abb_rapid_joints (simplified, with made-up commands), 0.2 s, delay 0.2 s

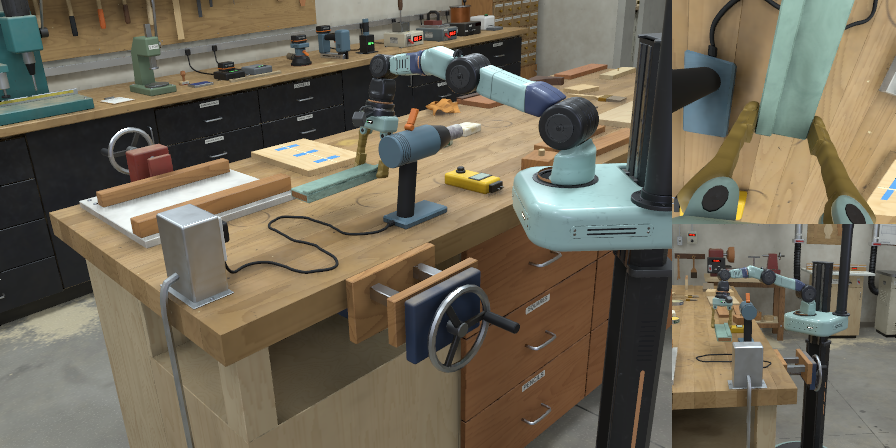R joints 36 61 36 11 78 97, 433 -216 997, 18 10 -98, 71 -70 6, 59. Torso joints 771. Camera 368 1187 1425, 10 -92 -37, -99 -8 -7
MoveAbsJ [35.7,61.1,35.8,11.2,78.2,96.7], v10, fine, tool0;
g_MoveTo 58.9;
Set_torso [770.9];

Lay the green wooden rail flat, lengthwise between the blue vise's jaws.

MoveAbsJ [23.6,56.2,39.9,9.3,73.5,108.7], v300, fine, tool0;
g_MoveTo 49.0;
